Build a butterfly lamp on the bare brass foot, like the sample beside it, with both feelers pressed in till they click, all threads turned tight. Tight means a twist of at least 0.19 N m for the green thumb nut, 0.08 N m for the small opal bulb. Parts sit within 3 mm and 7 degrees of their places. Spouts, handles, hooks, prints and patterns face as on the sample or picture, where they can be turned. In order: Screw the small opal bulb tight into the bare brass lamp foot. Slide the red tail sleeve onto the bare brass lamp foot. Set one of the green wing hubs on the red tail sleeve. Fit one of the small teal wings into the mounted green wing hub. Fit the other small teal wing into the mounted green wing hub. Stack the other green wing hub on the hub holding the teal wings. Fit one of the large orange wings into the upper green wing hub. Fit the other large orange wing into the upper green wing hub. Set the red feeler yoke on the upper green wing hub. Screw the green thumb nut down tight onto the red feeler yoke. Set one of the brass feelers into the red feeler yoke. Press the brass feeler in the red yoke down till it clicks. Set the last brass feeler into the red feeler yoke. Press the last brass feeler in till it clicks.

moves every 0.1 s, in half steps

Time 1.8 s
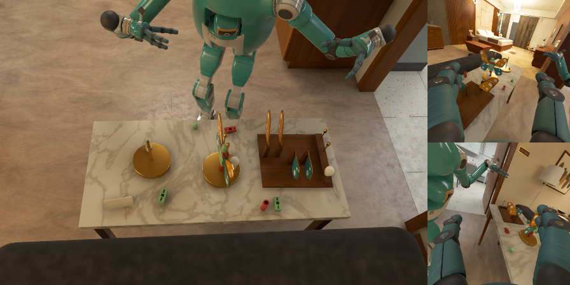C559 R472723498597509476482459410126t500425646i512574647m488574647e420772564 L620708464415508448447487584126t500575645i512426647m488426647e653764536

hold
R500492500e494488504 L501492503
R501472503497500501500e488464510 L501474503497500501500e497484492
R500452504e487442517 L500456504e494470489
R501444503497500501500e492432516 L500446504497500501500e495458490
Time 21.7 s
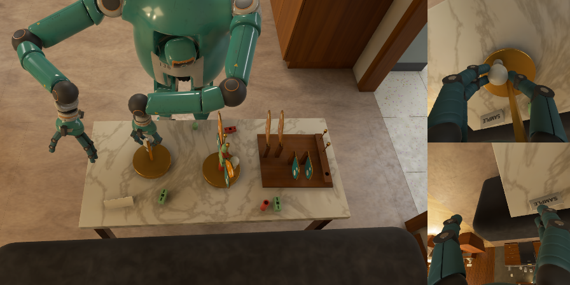C559 R394758391490591459599503483126t500425646i512574647m488574647e351712472 L453775414500600500597500474029t500524646i512477646m488477646e526705422

L500500500500404500500t500502500e499502502
L500500500500402500500i500499500m500499500
L498500499500402500500t500501500
L500502500500400500500
L500500500500400500500
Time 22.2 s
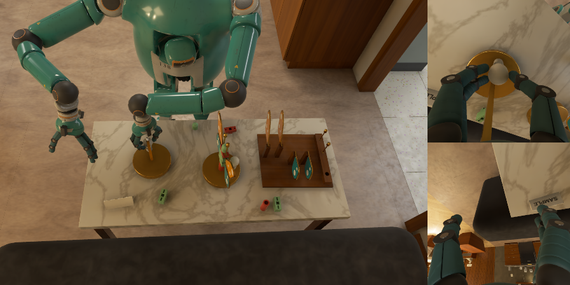C559 R394758391490591459599503483126t500425646i512574647m488574647e351712472 L453775414500600500580500560033t500526646i512476646m488476646e527707422

L500500500500408500500t500496500i500503500m500504500e500504500
L500500500500440500500i500504500
L500498500500480500500t500498499i500501500m500501500
L500500500500534500500t500495498i500502499m500502499
L500500500500576500500t500491497i500505498m500505498
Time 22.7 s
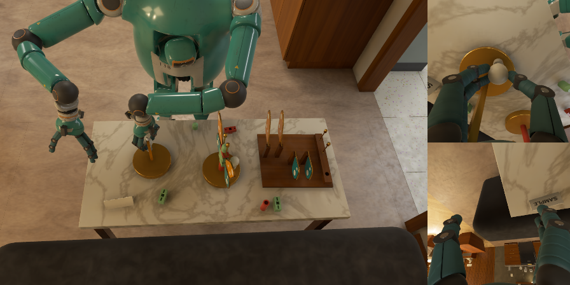C559 R394758391490591459599503483126t500425646i512574647m488574647e351712472 L453775414500600500568500573027t500523645i512478646m488479646e527708422

L500500500500596500500t500490497i500507498m500506498
L500500500500600500500
L500500500500600500500t500491497i500508498m500507498
L500500500500598500500t500491497e496486499
L500500500500598500500
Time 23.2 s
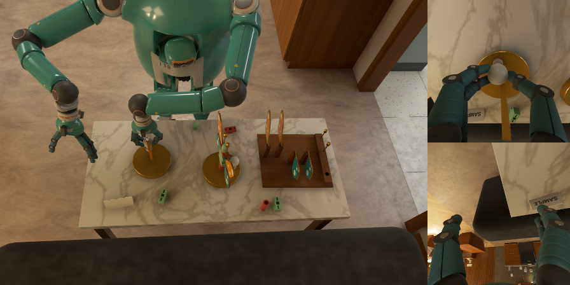C559 R393758391490591459599503483126t500425646i512574647m488574647e351712472 L453775414500600500600500491026t500522645i512478646m488479646e526706422

L500500500500594500500t500493498i500506499m500505499
L499500502500562500500t500498500i500502500m500502500
L499500502500518500500t500501500i500499500m500499500
L499500502500466500500t500502500i500498500m500498500
L502502501500424500500
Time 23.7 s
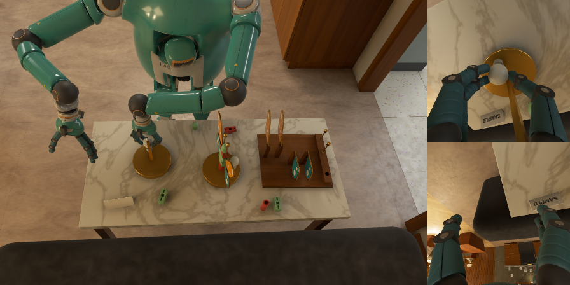C559 R394758391490591459599503483126t500425646i512574647m488574647e351712472 L453775414500600500596500474030t500524645i512477646m488478646e526705422

L502500501500404500500e500504500
L500500500500400500500i500501500
L500500500500400500500
L500502500500402500500i500501500
L500500500500402500500
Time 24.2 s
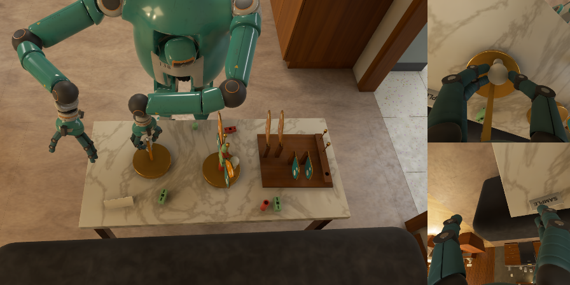C559 R394758391490591459599503483126t500425646i512574647m488574647e351712472 L453775414500600500580500560030t500524645i512477646m488477646e527708422

L500500500500408500500t500497500i500503500m500503500e500504500
L500500500500440500500i500502500m500502500
L500500500500480500500t500493498i500505499m500504499
L500500500500534500500t500492497i500506498m500505498
L500500500500576500500t500492497
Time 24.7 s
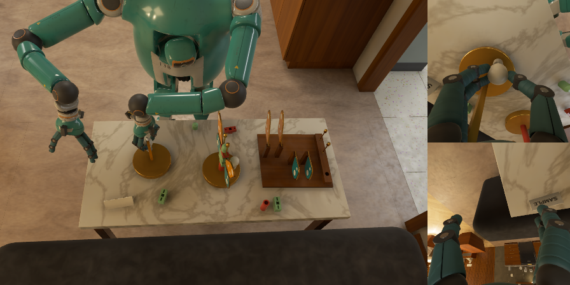C559 R394758391490591459599503483126t500425646i512574647m488574647e351712472 L453775414500600500568500573026t500522645i512478646m488479646e527708422

L498500499500596500500t500491498i500508498m500506499
L498500499500598500500
L500500500500600500500t500491497
L500500500500600500500t500490497i500508498e499486497
L500500500500600500500t500489496m500507498
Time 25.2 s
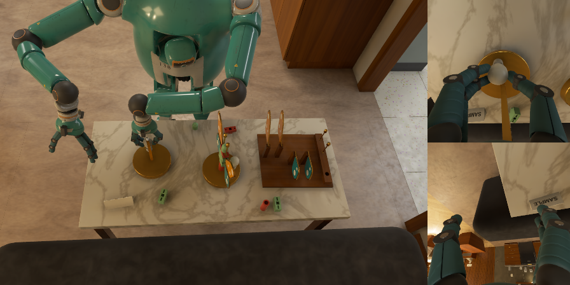C559 R393758391490591459599503483126t500425646i512574647m488574647e351712472 L453775414500600500600500491026t500522645i512478646m488479646e526706422

L500500500502592501500t500492497i500507498m500506498
L499500502502560501500t500497499i500502499m500502499
L499500502500518500500t500501500i500499500m500499500
L501500503500466500500t500502500i500498500m500498500
L501500503501424498500t500502500i500498500m500498500
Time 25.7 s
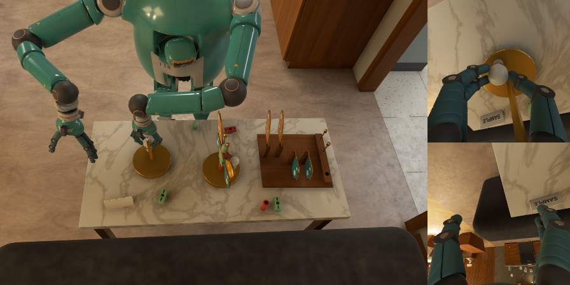C559 R394758391490591459599503483126t500425646i512574647m488574647e351712472 L453775414500600500597500474030t500524645i512477646m488477646e526705422

L500500500501406498500e497502501
L501500498498402499500
L501500498498400499500
L500500500500400500500m500499500
L500500500500402500500t500501500
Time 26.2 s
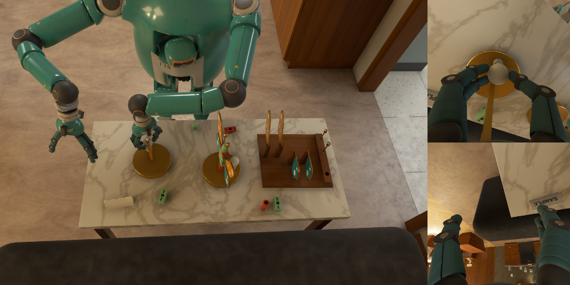C559 R394758391490591459599503483126t500425646i512574647m488574647e351712472 L453775414500600500580500560032t500525645i512476646m488476646e526707422

L500500500500408500500t500496500i500504500m500503500e502506501
L499500502500438500500t500498500i500502500m500501500
L500500500500480500500t500494498i500504499m500504499
L500500500500534500500t500491497i500506498m500505498
L500500500500576500500t500494498i500505499m500504499
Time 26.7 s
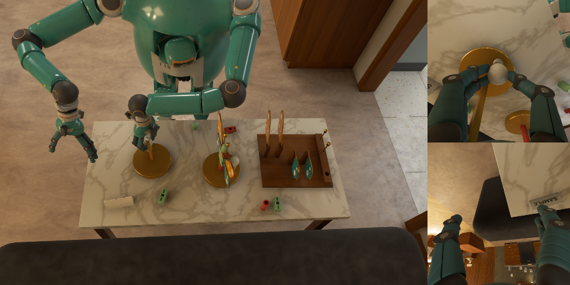C559 R394758391490591459599503483126t500425646i512574647m488574647e351712472 L453775414500600500568499573026t500522645i512478646m488479645e526708422

L500500500500596500500t500494499i500506499m500504500
L500500500500600500500
L500500500500600500500t500493498m500505499e499486497
L500500500500598500500t500492498i500507498m500506499
L500500500502598501500
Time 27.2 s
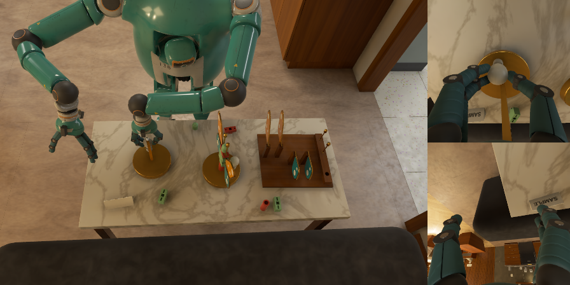C559 R394758391490591459599503483126t500425646i512574647m488574647e351712472 L453775414500600500600500500026t500522645i512478647m488479646e526706422

L500500500502594501500t500494499i500506499m500505499
L500500500500562500500t500498499i500502499m500501499
L499500502500520500500t500501500i500499500m500499500
L499500502500466500500t500502500i500498500m500498500
L502500501500424500500t500503500i500496500m500496500e499500502
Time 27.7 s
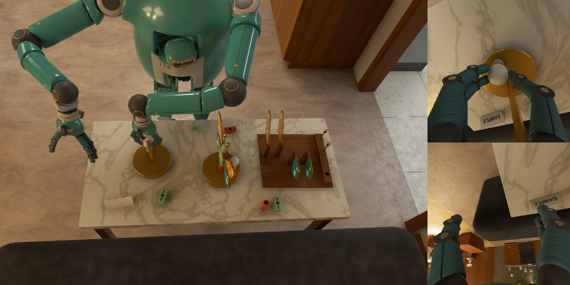C559 R394758391490591459599503483126t500425646i512574647m488574647e351712472 L453776414500600500596500474030t500524646i512477647m488477646e526706422

L500500500500404500500t500503500
L500500500500400500500
L499502502500400500500
L500500500498402499500t500501500m500499500
L500500500500402500500m500499500e500504500
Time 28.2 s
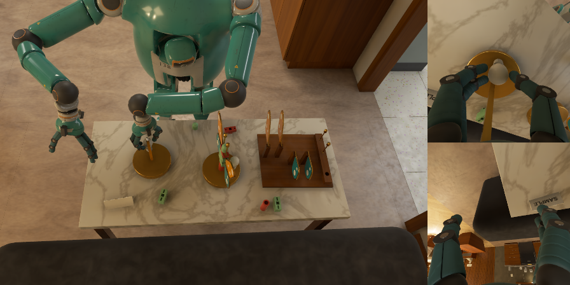C559 R394758391490591459599503483126t500425646i512574647m488574647e351712472 L453775414500600500585500553035t500527646i512474647m488475646e526708422

L500500500500408500500t500501500
L501500498500442500500
L500500500500478500500
hold
hold
Lt500495500i500504500m500504500
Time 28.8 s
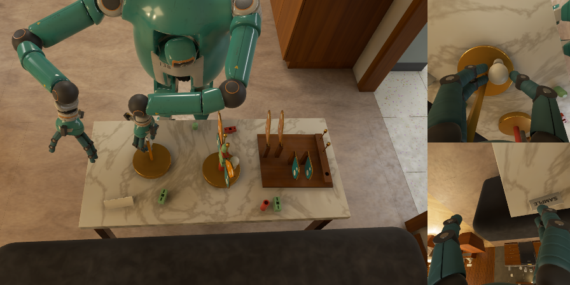C559 R394758391490591459599503483126t500425646i512574647m488574647e351712472 L453776414500600500554500584036t500527646i512474647m488474646e527708422

L497500501i500505500
L497500501500498500500t500495500i500505500m500505500
L498500499500502500500t500499500i500501500m500501500
L501500498500538500500t500495498i500502499m500502499
L500500500500576500500t500491497i500505498m500505498
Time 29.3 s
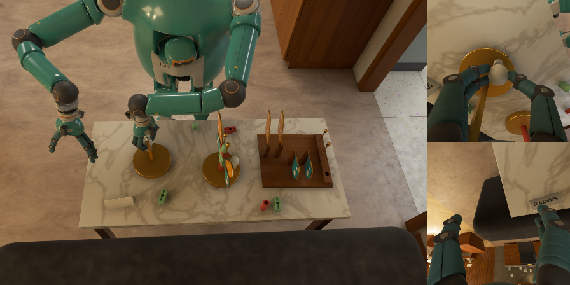C559 R394758391490591459599503483126t500425646i512574647m488574647e351712472 L453776414500600500568500573028t500523645i512478646m488478646e526708422

L500500500500594500500t500489496i500506498m500506498
L501500498500598500500
L499500497500600500500t500489497i500507499m500507499e499486497
L498500499500600500500t500490497i500507498
L498500499500600500500
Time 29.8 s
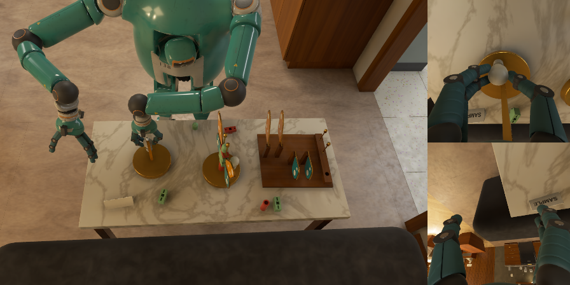C559 R394758391490591459599503483126t500425646i512574647m488574647e351712472 L453776414500600500600500491026t500522645i512479646m488480646e526706422

L498500499500592500500t500492498i500505499m500505499
L500500500500560500500t500497499i500502499m500501499
L500500500500520500500t500501500i500499500m500499500
L500500500500466500500t500502500i500498500m500498500
L500500500500424500500i500498500m500498500e498502499
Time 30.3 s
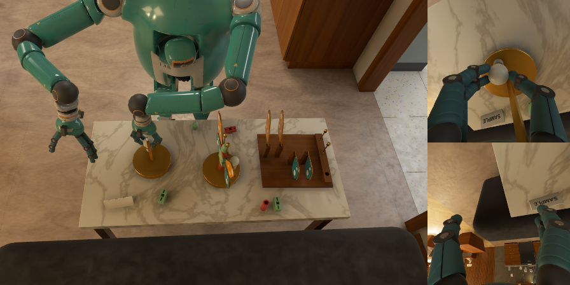C559 R393758391490591459599503483126t500425646i512574647m488574647e351712472 L453776414500600500597500474030t500525645i512478646m488478646e526706422

L499500502500404500500
L500500500500402500500
L500500500500402500500
L500500500500400500500e499506502
L499500502500400500500
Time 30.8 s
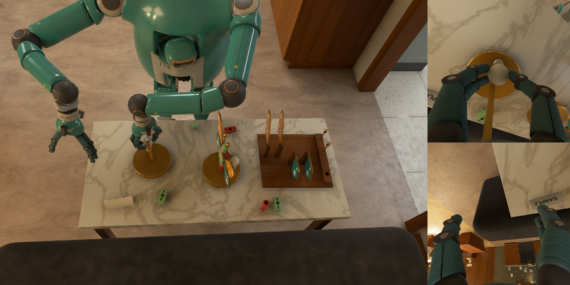C559 R394758391490591459599503483126t500425646i512574647m488574647e351712472 L453775414500600500580500560031t500525645i512477646m488477646e526707422

L500500500500406500500t500496500i500503500m500503500
L500502500500440500500t500497499i500501500m500501500
L500500500500482500500t500494498i500504499m500504499
L500500500500534500500t500490496i500506498m500506498
L498500499500576500500t500490497i500507498m500507498e499486497
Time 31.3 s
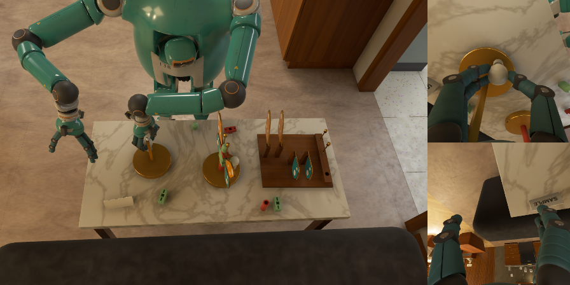C559 R394758391490591459599503483126t500425646i512574647m488574647e351712472 L453776414501600500568500573026t500522645i512479646m488479646e526709422

L498500499500596500500t500490497i500507498
L498500499500598500500
L500500500502598501500
L500500500502600501500
L498500499500600500500e498488499
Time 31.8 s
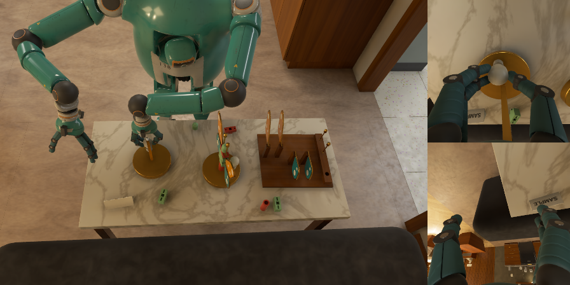C559 R394758391490591459599503483126t500425646i512574647m488574647e351712472 L453776414500600500600500491026t500522645i512479646m488479646e526706422

L498500499500594500500t500493498i500505499m500505499
L500500500500562500500t500497500i500502500m500502500
L499500502500520500500t500501500i500499500m500499500
L499500502500466500500t500501500i500498500m500498500
L500500500500422500500
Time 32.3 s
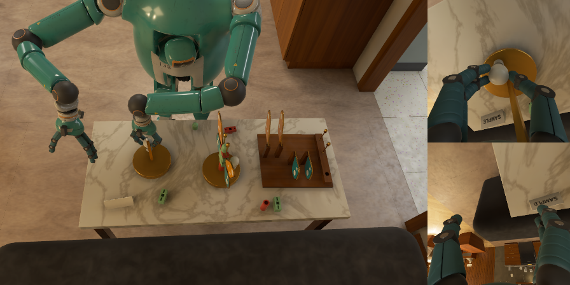C559 R393758391490591459599503483126t500425646i512574647m488574647e351712472 L453776414500600500596500473029t500524645i512478646m488478646e526705422

L500500500500404500500e500504500
L500500500500402500500
L500500500500402500500
L500500500500400500500t500500499
L500500500500400500500
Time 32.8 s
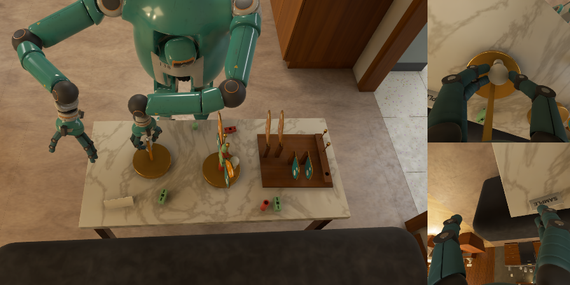C559 R394758391490591459599503483126t500425646i512574647m488574647e351712472 L453776414500600500580500560030t500525645i512477646m488477646e526708422

L500500500500406500500t500501500i500503500m500503500e499504502
L500500500500440500500t500498500i500501500m500501500
L500500500498482499500t500494499i500503499m500503499
L500502500500534500500t500489497i500506498m500506498
L500500500500576500500
